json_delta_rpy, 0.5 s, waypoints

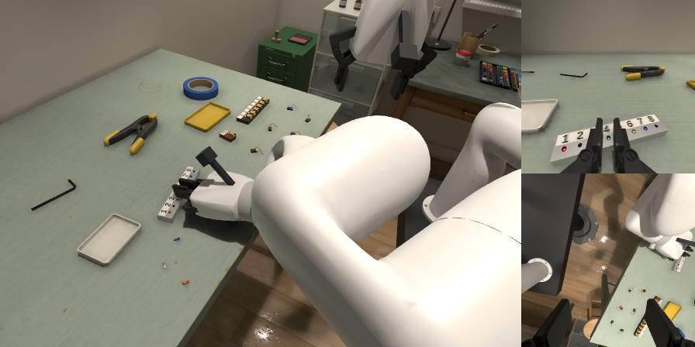R 352 -171 1108, 4 8 -100, 96 29 6, 89. L 647 -42 859, 95 -11 -28, -12 -99 -1, 13. Camera 368 387 1362, 20 -72 -67, -94 -34 7

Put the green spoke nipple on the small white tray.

{"left": {"position": {"x": -0.3, "y": -0.3, "z": -2.7}, "rotation": {"roll": 0.0, "pitch": -0.1, "yaw": 0.0}}}
